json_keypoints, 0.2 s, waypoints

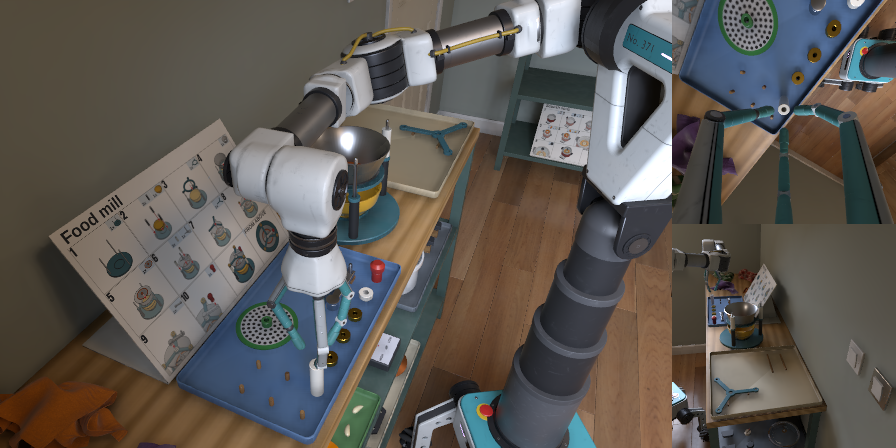R 538 143 114, 0 0 -100, -90 44 0, 35, tips 0 -24 199, 21 12 200, -21 12 200. Base. Camera 574 624 717, -11 -79 -61, -99 13 1
{"arm": {"points": [537.8, 142.3, 233.7, 562.3, 130.5, 113.7, 513.1, 154.9, 113.8], "thumb": [0.0, -24.0, 199.2], "index": [20.7, 11.9, 199.7], "middle": [-20.5, 11.9, 199.5]}, "base": [0.0, 0.0, 0.000]}

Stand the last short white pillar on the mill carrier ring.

{"arm": {"points": [537.9, 141.6, 216.8, 562.4, 129.7, 96.8, 513.2, 154.0, 96.9], "thumb": [0.0, -24.1, 199.1], "index": [20.8, 11.9, 199.7], "middle": [-20.7, 11.9, 199.5]}, "base": [-0.1, 0.0, 0.000]}
